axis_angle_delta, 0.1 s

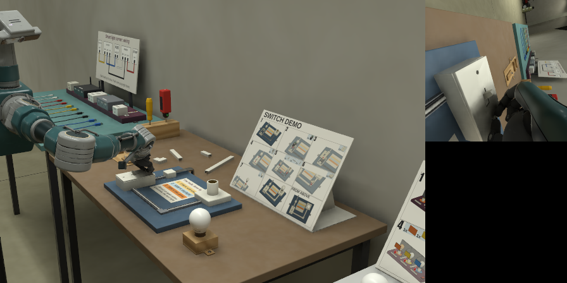R 450 -205 39, 56 14 -82, -24 97 0, 0, tips 17 36 106, 19 56 107, 6 45 65, -10 42 57, -22 41 52. Base. Camera -221 -1760 688, 49 81 -31, 85 -52 -1

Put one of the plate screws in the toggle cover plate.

position: -0.1 0.0 -0.1; gripper: 0.1; thumb: 0.0 -0.2 0.0; index: -0.1 0.2 0.0; middle: 0.0 0.0 0.1; ring: 0.0 0.0 0.0; little: 0.1 0.0 0.0
base: 0.0 0.0 0.0
